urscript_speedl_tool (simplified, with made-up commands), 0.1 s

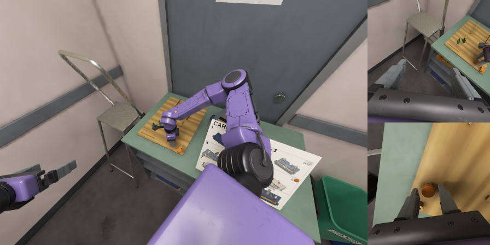R -71 660 417, 1 100 0, -10 0 99, 42. L -406 381 145, -11 67 73, 99 0 15, 94. Base. Head -49 49. Camera 708, 0 75 66, 100 0 0

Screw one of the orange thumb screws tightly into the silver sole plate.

right: speedl(in_tool([-0.002, -0.001, 0.004, 0.00, 0.00, 0.00]), a=5)
right: rq_move(141)
left: speedl(in_tool([0.000, 0.000, 0.000, 0.00, 0.00, 0.00]), a=5)
left: rq_move(0)
set_base([0.000, 0.000, 0.00])
set_head([0.00, 0.00])
